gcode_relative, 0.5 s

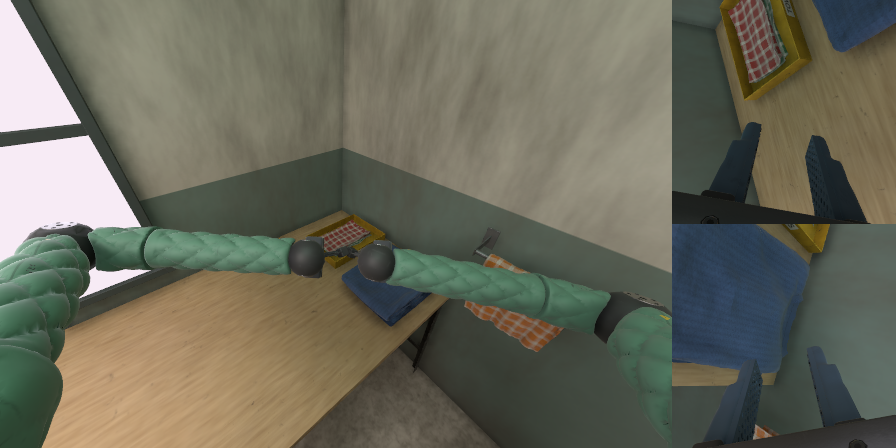R 712 -70 291, 73 -20 -65, 67 3 75, 36. L 701 143 291, 74 4 -67, -67 -4 -74, 36. Base. Head 8 35. Camera 143 8 822, 81 11 -58, 14 -99 0

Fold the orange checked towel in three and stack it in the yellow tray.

T1 G91 G1 X6.4 Y8.4 Z-3.2 A-0.4 B0.3 C0.0 S36.2
T2 G91 G1 X6.4 Y8.6 Z-4.8 A-0.4 B0.3 C0.0 S35.9
M100 (base) -18.2 -35.7 -5.5
